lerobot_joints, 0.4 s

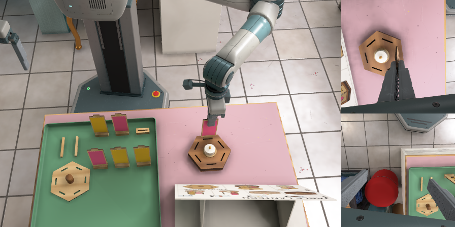R joints 116 39 -89 115 -65 97 -103, 495 -167 1149, 0 0 -100, 0 100 0, 128. L joints 105 73 -103 104 -86 90 -49, 534 496 977, 0 0 -100, -98 -18 0, 3. Torso joints 687. Base. Camera 1227 446 2055, -55 -7 -83, -11 99 -1
{"right_j1.pos": 115.5, "right_j2.pos": 39.4, "right_j3.pos": -89.2, "right_j4.pos": 114.8, "right_j5.pos": -64.9, "right_j6.pos": 96.9, "right_j7.pos": -102.9, "right_grip.pos": 100, "left_j1.pos": 104.8, "left_j2.pos": 72.8, "left_j3.pos": -103.0, "left_j4.pos": 104.1, "left_j5.pos": -85.6, "left_j6.pos": 89.9, "left_j7.pos": -49.1, "left_grip.pos": 2, "t1.pos": 687.3, "forward.pos": 0.0, "left.pos": 0.0, "turn_left.pos": 0.0}

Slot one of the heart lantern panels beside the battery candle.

{"right_j1.pos": 115.5, "right_j2.pos": 39.4, "right_j3.pos": -89.2, "right_j4.pos": 114.8, "right_j5.pos": -64.9, "right_j6.pos": 96.9, "right_j7.pos": -102.8, "right_grip.pos": 100, "left_j1.pos": 104.4, "left_j2.pos": 72.6, "left_j3.pos": -103.1, "left_j4.pos": 103.8, "left_j5.pos": -85.8, "left_j6.pos": 89.6, "left_j7.pos": -49.1, "left_grip.pos": 0, "t1.pos": 687.3, "forward.pos": 0.0, "left.pos": 0.0, "turn_left.pos": 0.0}
